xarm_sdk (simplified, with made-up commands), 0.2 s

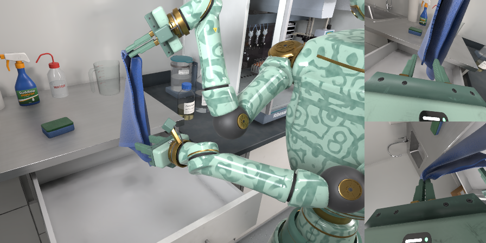R 527 -389 1242, 76 -43 -50, -41 28 -87, 4. L 528 -331 994, 23 -95 -22, -97 -24 2, 42. Camera 812 252 1404, -51 -72 -47, -83 56 2
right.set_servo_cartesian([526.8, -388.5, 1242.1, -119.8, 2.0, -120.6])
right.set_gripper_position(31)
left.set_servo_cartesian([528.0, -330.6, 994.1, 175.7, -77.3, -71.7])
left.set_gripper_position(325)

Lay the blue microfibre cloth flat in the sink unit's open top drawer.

right.set_servo_cartesian([526.9, -388.2, 1242.3, -119.8, 1.9, -120.5])
right.set_gripper_position(0)
left.set_servo_cartesian([529.6, -333.6, 992.8, 176.0, -77.3, -71.8])
